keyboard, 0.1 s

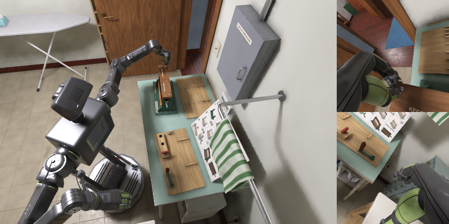R -207 920 180, 1 100 0, 96 -1 26, 96, tips 15 -12 123, 21 106 124, 4 106 125, -13 107 122, -28 104 102. L 10 975 1151, 0 100 0, -70 0 -71, 7, tips 15 -35 125, 24 -55 125, 7 -58 126, -10 -43 56, -22 -42 51. Base. Camera 1212, 2 81 58, 100 -3 0

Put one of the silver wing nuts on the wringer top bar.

L> f1 x7
